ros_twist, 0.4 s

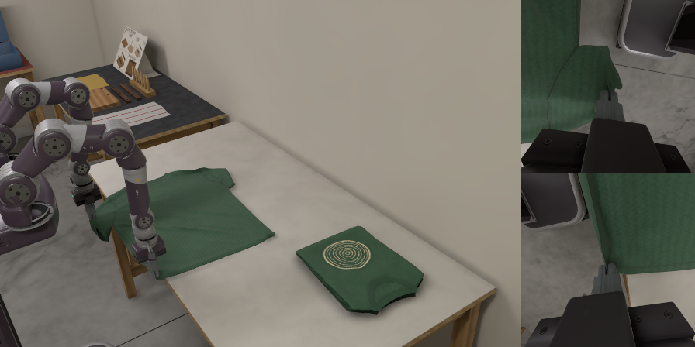R 358 -244 30, 0 0 -100, 100 -1 0, 2. L 284 205 36, -1 0 -100, -100 0 1, 2. Base. Camera 16 -1573 1137, 43 75 -50, 85 -53 -6

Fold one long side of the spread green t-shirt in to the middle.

right_twist: {linear: {x: 0.000, y: 0.000, z: 0.000}, angular: {x: 0.00, y: 0.00, z: 0.00}}
right_gripper: {position: 0.000}
left_twist: {linear: {x: -0.006, y: 0.002, z: 0.001}, angular: {x: 0.00, y: 0.00, z: 0.00}}
left_gripper: {position: 0.000}
cmd_vel: {linear: {x: 0.000, y: 0.000}, angular: {z: 0.000}}
